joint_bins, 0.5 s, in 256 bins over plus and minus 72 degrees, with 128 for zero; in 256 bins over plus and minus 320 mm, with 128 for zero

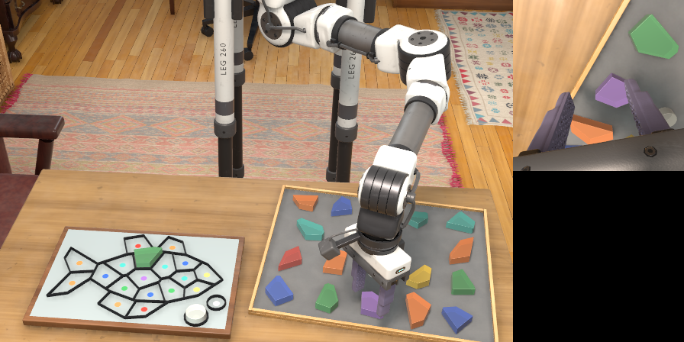R joints -51 97 99 73 80 84 34, 839 158 68, -1 1 -100, -82 -58 0, 54. Torso joints 667. Base. Camera 1680 18 946, -80 -5 -60, -6 100 0

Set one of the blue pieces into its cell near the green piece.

120 125 130 108 128 128 145 126 128 128 128 128
